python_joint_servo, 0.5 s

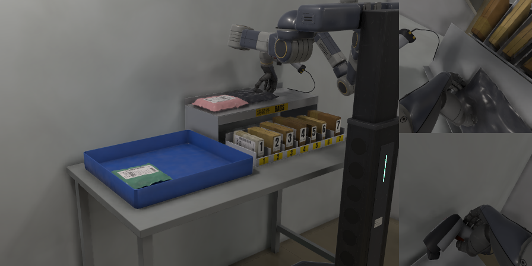R joints 38 48 -30 100 10 -93 69, 597 -336 1134, 49 30 -82, 52 -86 0, 37, tips 15 17 125, 21 69 125, 4 70 125, -13 69 122, -28 67 109. L joints -9 91 -103 53 94 -62 -38, 555 -106 1003, 29 38 -88, 2 91 41, 74, tips 15 -3 124, 20 -92 124, 4 -91 126, -12 -92 122, -27 -92 108. Torso joints 659. Base. Camera -968 1355 1461, 77 -56 -30, -58 -81 -1
right.servo_j([0.657, 0.829, -0.517, 1.738, 0.178, -1.627, 1.208])
right.gripper.move(0.037)
right.move_thumb(0.015, 0.017, 0.125)
right.move_index(0.021, 0.069, 0.125)
right.move_middle(0.004, 0.070, 0.125)
right.move_ring(-0.013, 0.069, 0.122)
right.move_little(-0.028, 0.067, 0.109)
left.servo_j([-0.150, 1.588, -1.793, 0.922, 1.635, -1.077, -0.656])
left.gripper.move(0.074)
left.move_thumb(0.015, -0.003, 0.124)
left.move_index(0.020, -0.092, 0.124)
left.move_middle(0.004, -0.091, 0.126)
left.move_ring(-0.012, -0.092, 0.122)
left.move_little(-0.027, -0.092, 0.108)
torso.move(0.659)
base.move(0.000, 0.000, 0.000)

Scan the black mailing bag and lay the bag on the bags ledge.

right.servo_j([0.683, 0.959, -0.465, 1.700, 0.435, -1.620, 0.916])
right.gripper.move(0.022)
right.move_thumb(0.017, 0.046, 0.117)
right.move_index(0.021, 0.054, 0.121)
right.move_middle(0.004, 0.062, 0.123)
right.move_ring(-0.012, 0.064, 0.121)
left.servo_j([-0.231, 1.578, -1.776, 0.829, 1.634, -1.098, -0.667])
left.gripper.move(0.076)
left.move_index(0.021, -0.095, 0.125)
left.move_middle(0.003, -0.092, 0.126)
left.move_ring(-0.013, -0.091, 0.121)
